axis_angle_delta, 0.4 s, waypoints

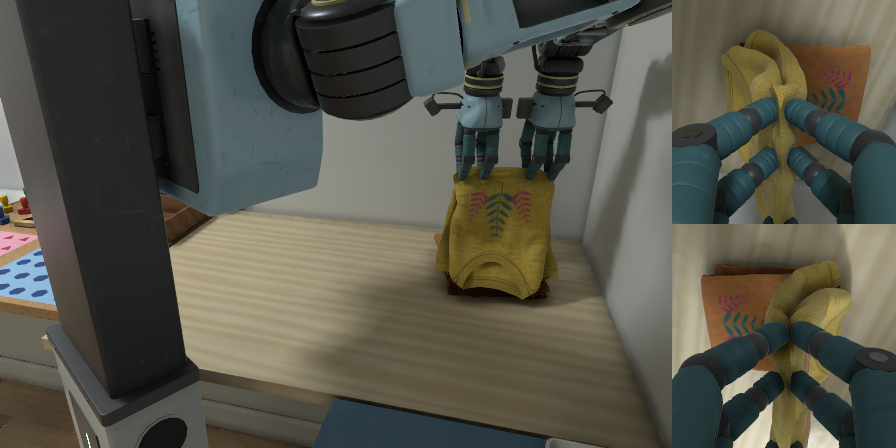R 566 -180 228, 10 10 -99, -70 -70 -14, 0, tips 19 -5 131, 19 11 133, -19 10 132, -19 -7 131. L 486 -100 228, 9 9 -99, 70 71 13, 0, tips 19 7 131, 19 -9 132, -19 -9 132, -19 9 132. Base. Camera -239 -548 465, 62 69 -38, 74 -67 -2

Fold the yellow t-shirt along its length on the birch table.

right position: -3.3 -3.4 1.8; rotation: -0.68 0.74 -0.01 2.9; thumb: 0.0 3.0 -2.3; index: 0.0 -4.6 -3.8; middle: 0.0 -4.4 -3.6; ring: 0.0 4.2 -3.6
left position: -3.3 -3.4 1.9; rotation: -0.67 0.74 0.01 2.2; gripper: 0.0; thumb: 0.0 -3.0 -2.0; index: 0.0 4.5 -3.8; middle: 0.0 4.2 -3.5; ring: 0.0 -4.4 -3.7
base: 0.0 0.0 0.0
